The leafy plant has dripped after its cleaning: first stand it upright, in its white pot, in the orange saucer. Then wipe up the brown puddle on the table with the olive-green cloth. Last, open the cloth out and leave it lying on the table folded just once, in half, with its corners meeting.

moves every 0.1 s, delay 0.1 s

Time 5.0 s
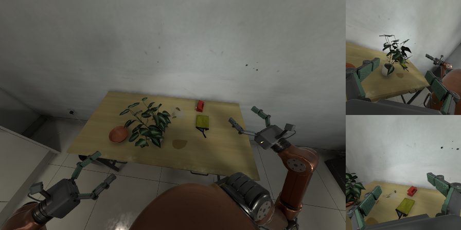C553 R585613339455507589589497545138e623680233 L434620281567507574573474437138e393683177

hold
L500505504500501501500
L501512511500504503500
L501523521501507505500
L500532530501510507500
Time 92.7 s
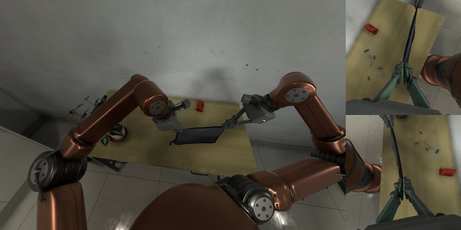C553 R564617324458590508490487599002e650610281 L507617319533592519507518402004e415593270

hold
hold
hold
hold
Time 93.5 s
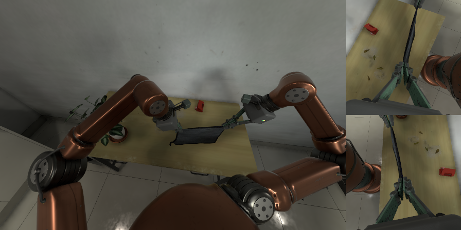C553 R564617324458590508490487599002e650610281 L507617319533592519507518402004e415593270

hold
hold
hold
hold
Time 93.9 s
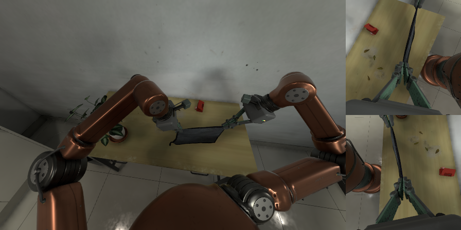C553 R564617324458590508490487599002e650610281 L507617319533592519507518402004e415593270

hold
R500510500 L499510499
R500521500 L499521499
R500530500 L499530500
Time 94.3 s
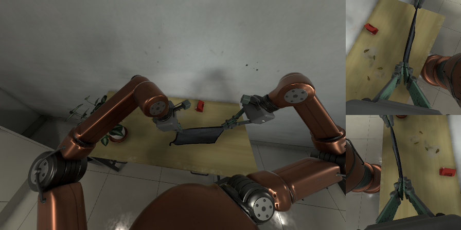C553 R564619324458591508490487599002e650610281 L507619319533592519507518402004e415593270

R500530500 L500531501
R501530502 L501531502
R503530505 L502531506
R504531512e501510491 L503530511
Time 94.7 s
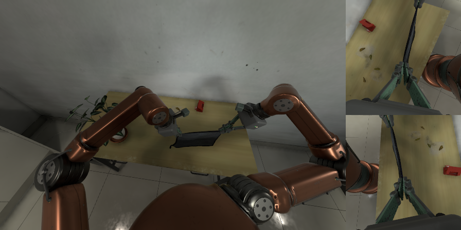C553 R564630325458590508490487599002e652615276 L507630320533592519507518402004e413600270

R506531517e501507492 L505531517
R506530523 L505530523
R507530529 L505531529
R506530536 L505530536
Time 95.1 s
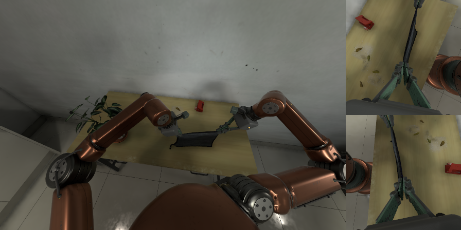C553 R566642332458590508490487599002e652619274 L508642327533593519507517402004e415606272

R506531540 L505531540
R506530540 L504530541
R505530540 L504531540
R505530539 L504530539
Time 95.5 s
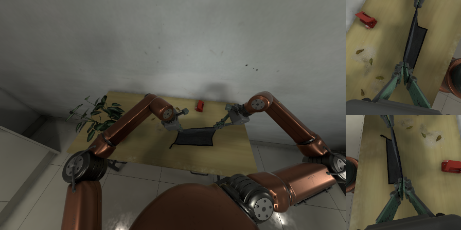C553 R568653345458590507490488599002e651620278 L510653341533593518507517402004e422612275

R504529536 L503529536
R503520525 L502519525
Re498496506 L500508512
hold
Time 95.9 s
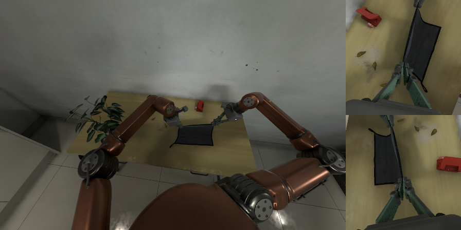C553 R569663357458590507490488599002e649621284 L512663352533593518507517402004e430616277

hold
hold
R498500493502502499500 L498501500501501500500
R496499484503503499500 L497500499502502500500
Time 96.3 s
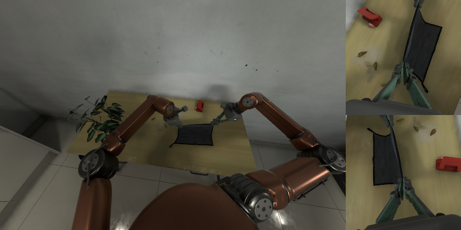C553 R569663357458590508491487599002e649620285 L511663352533593519507517402004e430616278

R494500475505505498500 L494500496503503500500
R493501472505505499500 L493501493504504500500
R493505468504505499500 L492505485504504500500
R493507464504505499500 L492508475503504500500
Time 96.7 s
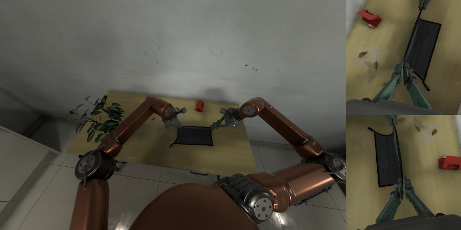C553 R567664349461590516496481598002e651622278 L510664351534592521503521402004e427617277

R493511462504505498500 L493512467503504500500
R494514465504505498500 L494514464503504500500e472516487
R496516471503504499500 L495516469502503501500e478516489
R497516478e501506476 L496515476501502500500
